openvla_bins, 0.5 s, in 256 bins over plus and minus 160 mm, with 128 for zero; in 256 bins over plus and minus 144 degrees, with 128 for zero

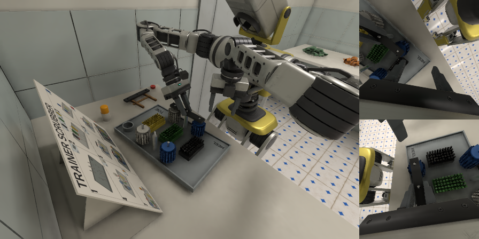R 26 -34 712, 40 89 23, -63 44 -63, 23. L 150 -35 631, -7 78 62, 98 16 -9, 68. Base. Camera 511, 7 -79 -61

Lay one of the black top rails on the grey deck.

128 130 130 128 128 128 89 128 128 128 128 128 128 158 128 128 128
